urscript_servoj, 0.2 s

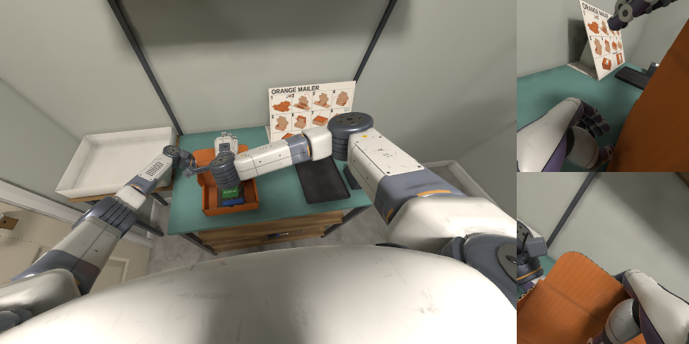R joints 71 12 -102 105 8 -90 101, 543 54 1055, 40 0 -92, 92 2 40, 96, tips 15 -13 123, 21 104 125, 4 106 126, -13 106 122, -28 104 102. L joints 44 22 -54 44 114 -66 -37, 552 82 908, -54 -55 -64, -72 70 0, 20, tips 15 -29 124, 21 -64 125, 4 -64 126, -12 -65 121, -27 -67 109. Torso joints 870. Base. Head -9 57. Camera 119 -11 1568, 53 -8 -84, -15 -99 0
servoj([1.2348, 0.2117, -1.7784, 1.8250, 0.1325, -1.5688, 1.7663]) # right
rq_move(0) # right
set_thumb([0.015, -0.013, 0.123]) # right
set_index([0.021, 0.104, 0.125]) # right
set_middle([0.004, 0.106, 0.126]) # right
set_ring([-0.013, 0.106, 0.122]) # right
set_little([-0.028, 0.104, 0.102]) # right
servoj([0.7609, 0.3811, -0.9443, 0.7763, 1.9921, -1.1531, -0.6439]) # left
rq_move(202) # left
set_thumb([0.015, -0.029, 0.124]) # left
set_index([0.021, -0.064, 0.125]) # left
set_middle([0.004, -0.064, 0.126]) # left
set_ring([-0.012, -0.065, 0.121]) # left
set_little([-0.027, -0.067, 0.109]) # left
set_torso([0.870])
set_base([0.000, 0.000, 0.0000])
set_head([-0.1508, 1.0008])

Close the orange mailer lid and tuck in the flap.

servoj([1.1970, 0.1989, -1.8401, 1.8363, 0.0136, -1.6122, 1.8273]) # right
set_thumb([0.015, -0.012, 0.124]) # right
set_index([0.021, 0.106, 0.125]) # right
set_middle([0.004, 0.106, 0.125]) # right
set_ring([-0.012, 0.106, 0.122]) # right
servoj([0.7644, 0.3751, -0.9436, 0.7617, 1.9935, -1.1578, -0.6505]) # left
rq_move(201) # left
set_ring([-0.012, -0.064, 0.121]) # left
set_base([0.000, 0.000, 0.0001])
set_head([-0.1497, 1.0004])
